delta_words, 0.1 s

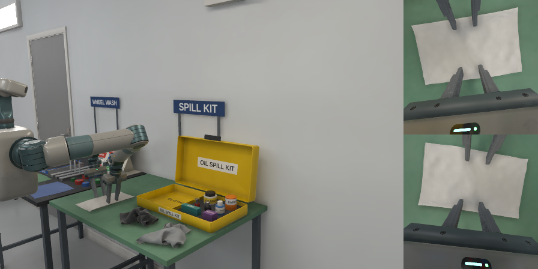R -524 670 1839, -20 97 17, 67 0 74, 43. L -620 669 1927, 19 97 -18, -67 -1 -74, 43. Base. Camera 697, 0 16 99, 100 1 0

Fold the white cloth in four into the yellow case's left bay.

R down 10 tipaway 0 L down 10 tipaway 0 B500500500
